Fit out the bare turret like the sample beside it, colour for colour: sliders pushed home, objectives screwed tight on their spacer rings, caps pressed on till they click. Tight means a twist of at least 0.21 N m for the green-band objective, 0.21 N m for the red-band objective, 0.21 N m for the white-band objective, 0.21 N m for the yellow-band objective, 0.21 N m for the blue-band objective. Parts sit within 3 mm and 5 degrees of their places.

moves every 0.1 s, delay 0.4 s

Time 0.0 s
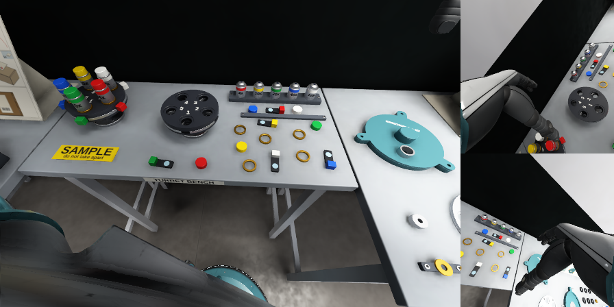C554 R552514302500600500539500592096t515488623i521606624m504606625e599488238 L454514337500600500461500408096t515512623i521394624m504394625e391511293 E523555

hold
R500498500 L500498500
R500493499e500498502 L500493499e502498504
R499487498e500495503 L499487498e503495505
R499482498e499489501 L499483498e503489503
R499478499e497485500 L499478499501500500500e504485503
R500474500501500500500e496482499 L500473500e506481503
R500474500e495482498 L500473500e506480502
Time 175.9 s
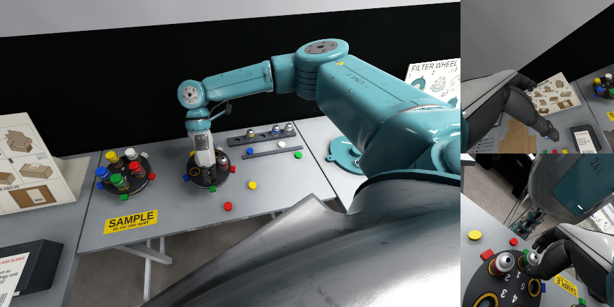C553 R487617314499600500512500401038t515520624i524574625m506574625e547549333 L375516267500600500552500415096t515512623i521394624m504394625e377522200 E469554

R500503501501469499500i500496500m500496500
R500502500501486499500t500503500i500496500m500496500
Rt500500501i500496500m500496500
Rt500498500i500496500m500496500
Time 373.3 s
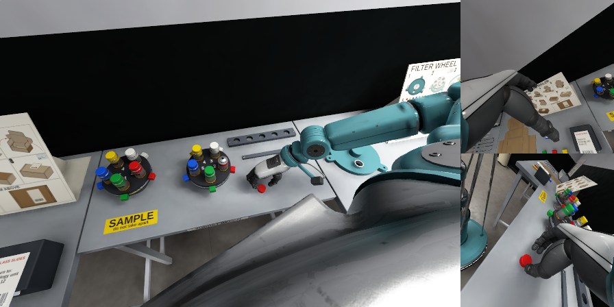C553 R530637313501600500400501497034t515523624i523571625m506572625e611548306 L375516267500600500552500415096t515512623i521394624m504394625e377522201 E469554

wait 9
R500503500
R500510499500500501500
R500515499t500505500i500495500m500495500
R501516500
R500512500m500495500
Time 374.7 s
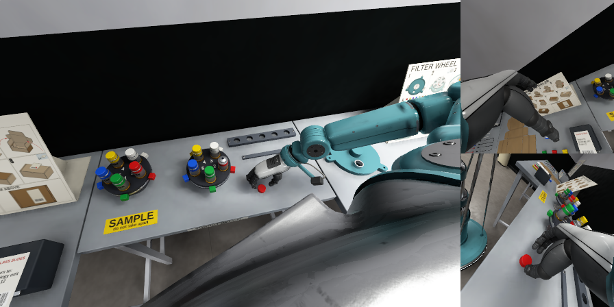C553 R530637313501600500400501497038t515521624i523574625m506573625e611548306 L375516267500600500552500415096t515512623i521394624m504394625e377522201 E469554

R500506500t500504500i500495500m500495500
Rt500503500i500495500m500495500
Rt500503500i500495500m500495500
Rt500499500i500495500m500499500
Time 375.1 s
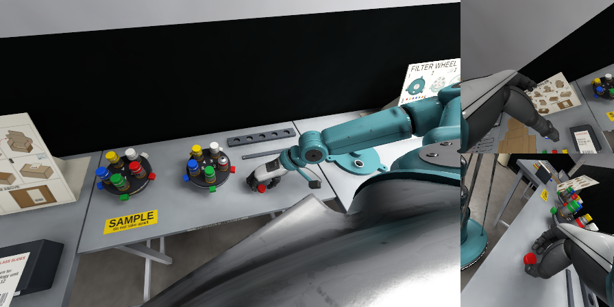C553 R530642313500600500400500497033t515523624i523571625m506571625e610550307 L375516267500600500552500415096t515512623i521394624m504394625e377522201 E469554

Rt500504499i500499499m500498499
Rt501513497i500496499m500495498
Rt502521494i499493498m500492497
Rt502521493i499491497m499491496
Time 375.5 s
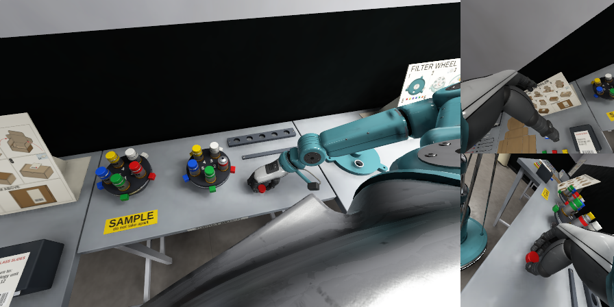C553 R530644313500600500400500497024t515526624i523565626m506565625e609551308 L375516267500600500552500415096t515512623i521394624m504394625e377522201 E469554

Ri498489497m499489496
Rt501519494
R500497500
R500491500
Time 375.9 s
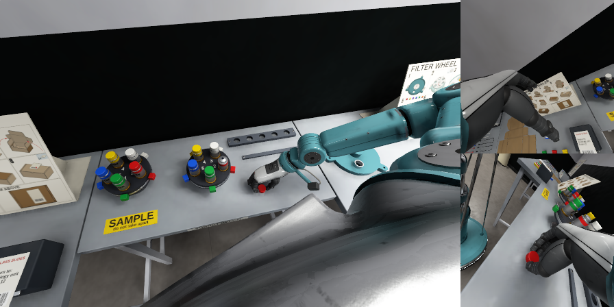C553 R530644313500600500400500497021t516529624i524564625m507564625e609551308 L375516267500600500552500415096t515512623i521394624m504394625e377522201 E469554

R498480501
R494467502
R487459505
R478457508
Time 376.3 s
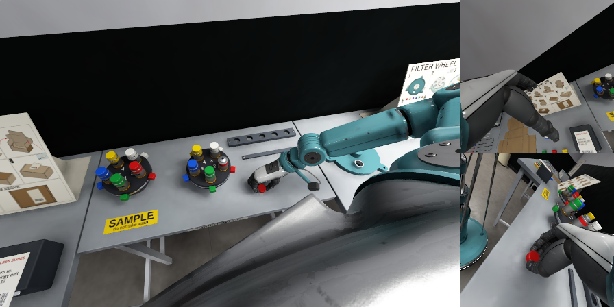C553 R530644313500600500400500497020t516529624i524564625m506564625e609551307 L375516267500600500552500415096t515512623i521394624m504394625e377522200 E469554

R471459510
R466462512
R461467513e478505523
R458472515
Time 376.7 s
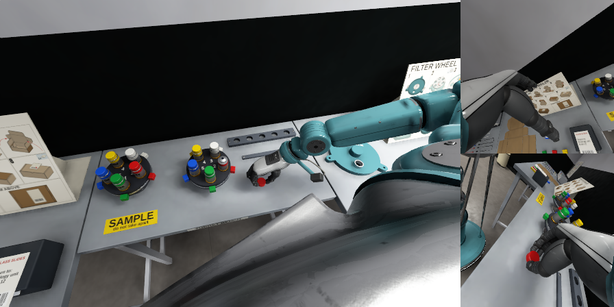C553 R527631314500600500400500497020t516529624i524564625m506564625e612546306 L375516267500600500552500415096t515512623i521394624m504394625e376522201 E469554

R459479514
R464489512
R474497509
R486504506
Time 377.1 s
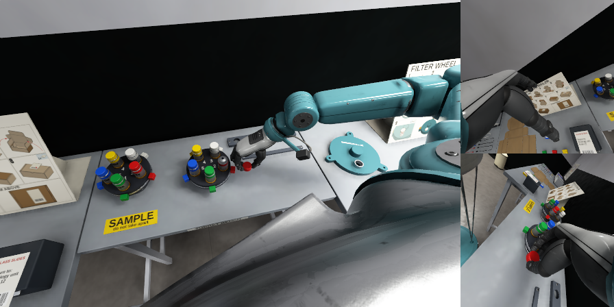C553 R513615319500600500400500497020t516529624i524564625m506564625e605547312 L375516267500600500552500415096t515512623i521394624m504394625e376522201 E469554

R494506503
R498505501
R500503500
hold
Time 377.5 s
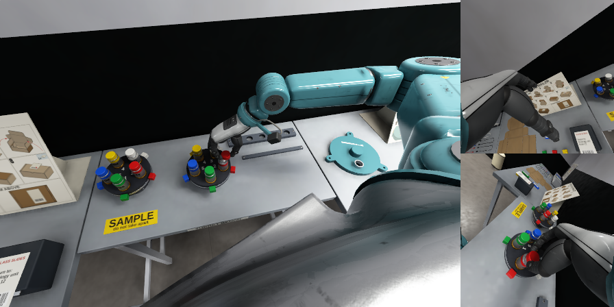C553 R498609324500600500400500497020t516529624i524564625m506564625e593551322 L375516267500600500552500415096t515512623i521394624m504394625e377522200 E469554

hold
hold
hold
hold
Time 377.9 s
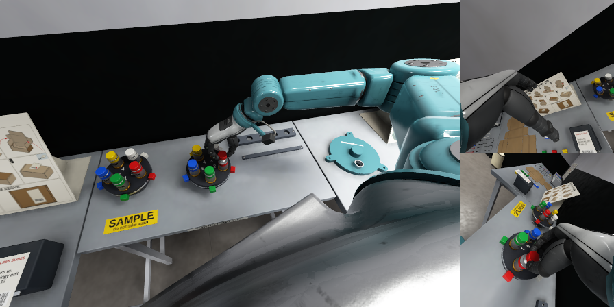C553 R496611325500600500400500497020t516529624i524564625m506564625e591552322 L375516267500600500552500414096t515512623i521394624m504394625e377522200 E469554

R500503500t502528489i498484494m500486494
R500506500499500501500t503532486i497482493m500484492
R500508500t503534486i497481493m500483492
R500508500i497482493
R500508500
R500508500
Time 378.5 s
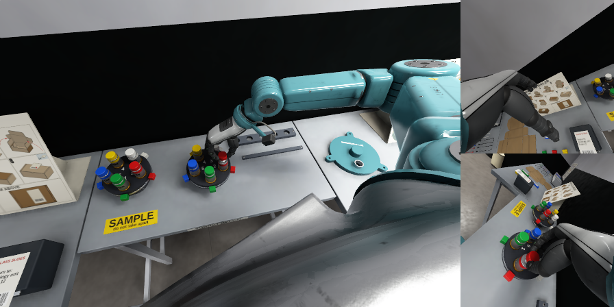C553 R497612325500600500400500497019t515529624i524563625m506564625e591552322 L375516267500600500552500415096t515512623i521394624m504394625e377522201 E469554

R500507500
R500507500
R500510500
R501511500
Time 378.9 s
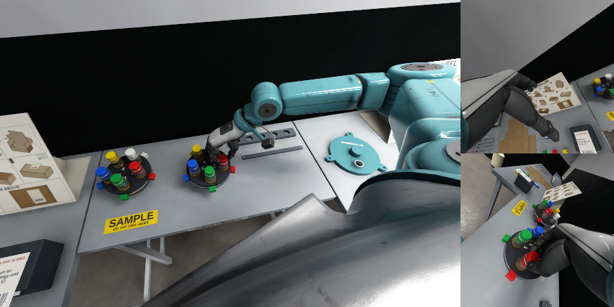C553 R497615325499600499400499497019t514529624i524562625m507564625e591554322 L375516267500600500552500415096t515512623i521394624m504394625e377522200 E469554

R501511500
R501510500
R501506500
R501501500
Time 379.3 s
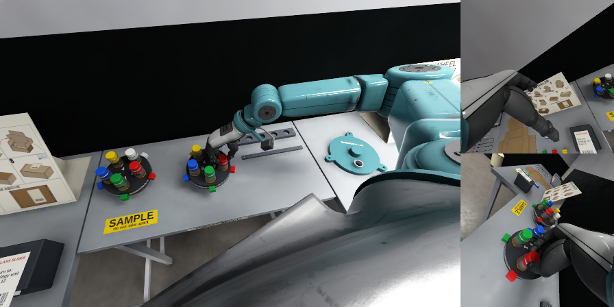C553 R496616325498600500400498497019t514529624i524562625m508563624e591554322 L375516267500600500552500414096t515512623i521394624m504394625e376522201 E469554

R501500500
hold
hold
Rt502519495i498492498m499491497
R500500500t500499500i500499500m500499500
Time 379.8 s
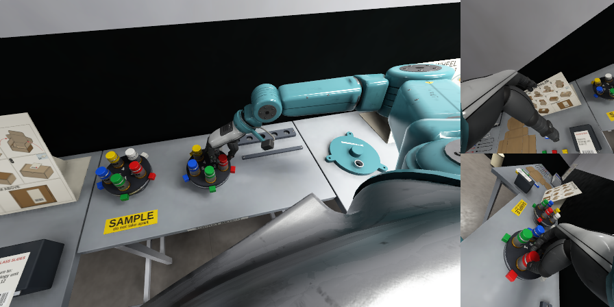C553 R496616325499600499400499497019t514529624i524562625m508563625e591554322 L375516267500600500552500415096t515512623i521394624m504394625e377522200 E469554

R500499500i500501500m500501500
R501498500t500501500i500499500m500499500
R501493500t500501500i500500499m500500499
R502486500t500500499i500500499m500501499
R508476501500502500500t501493499i499507499m500506499
R517471503500506500500t501488499i499514500m500513500
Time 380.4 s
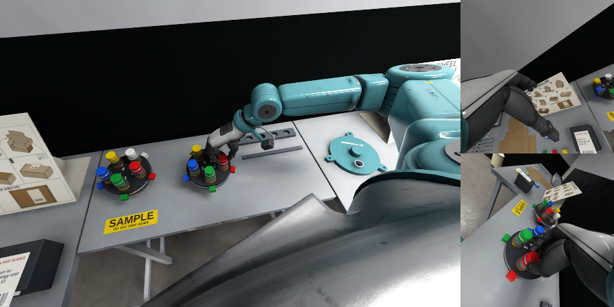C553 R496616325499600499400499497022t514526624i525563625m507564625e591554322 L375516267500600500552500414096t515512623i521394624m504394625e377522201 E469554

R530476505500510500500t501488501i499514501m499513501
R540484507500513499500
R545494508500515499500
R544502508500515500500
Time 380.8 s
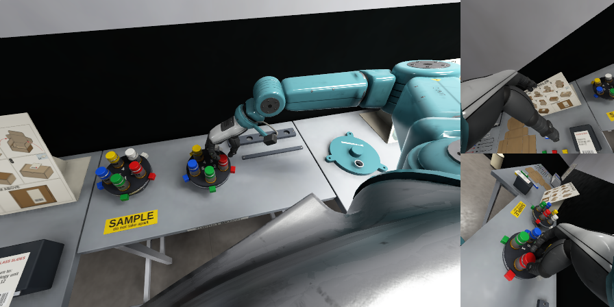C553 R498610325499600499400499498025t514526624i525565624m508567624e593552321 L375516267500600500552500414096t515512623i521394624m504394625e377522200 E469554

R536506506500512500500
R526508504500508499500t500501500
R515507503500505499500
R508506502500503500500
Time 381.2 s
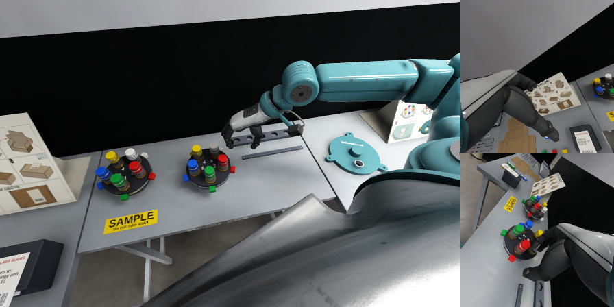C553 R514602328500600500401500516050t515514625i524579625m507579625e607544311 L375516267500600500552500414096t515512623i521394624m504394625e376522200 E469554

R504505501
hold
R500501500
hold
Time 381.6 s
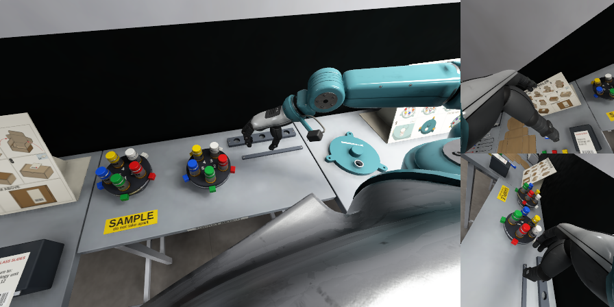C553 R525605330500600500404500529050t515514625i524579625m507579625e615539302 L375516267500600500552500414096t515512623i521394624m504394625e376522201 E469554

hold
hold
hold
hold
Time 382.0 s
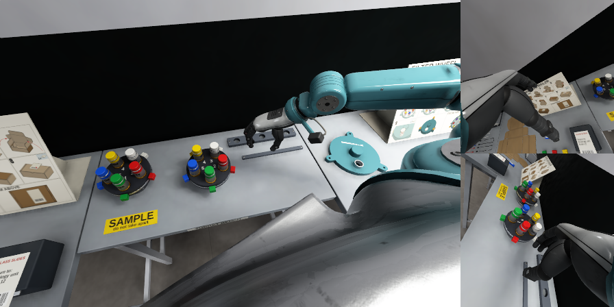C553 R527607330499600500405499531050t515514625i524579625m507579625e615539302 L375516267500600500552500415096t515512623i521394624m504394625e376522201 E469554

hold
hold
hold
hold
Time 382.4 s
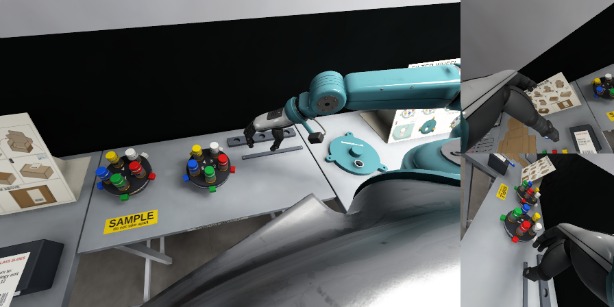C553 R527607330500600500405500531050t515514625i524579625m507579625e615539302 L375516267500600500552500415096t515512623i521394624m504394625e377522201 E469554

hold
hold
hold
hold
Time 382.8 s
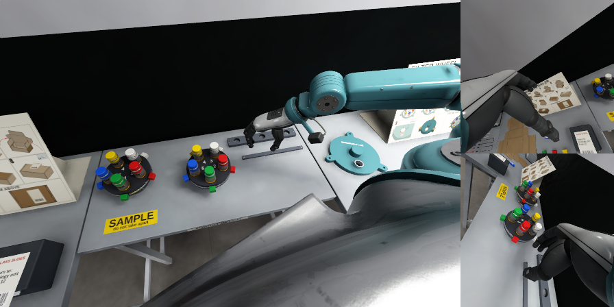C553 R527607330500600500405500531050t515514625i524579625m507579625e615539302 L375516267500600500552500414096t515512623i521394624m504394625e377522200 E469554

done
